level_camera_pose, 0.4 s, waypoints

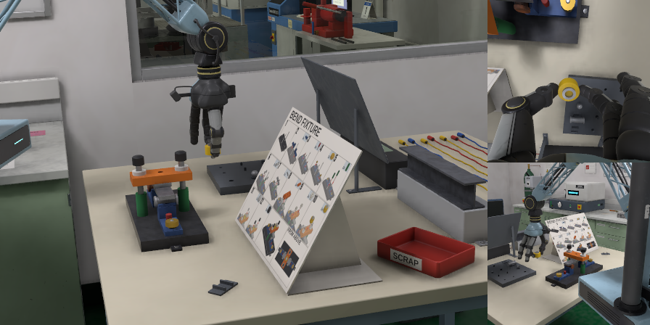R -102 504 1940, -1 100 0, -25 0 97, 33, tips 0 -30 175, 30 95 176, 0 27 178, -30 95 176. Base. Camera 642, -1 27 96, 100 4 0
R474626735499600500475500597033t500500500i500500500m500500500r500500500 B500500500

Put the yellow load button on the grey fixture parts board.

R483640749500600500475500597018t500518494i500499500m500469487 B501500500
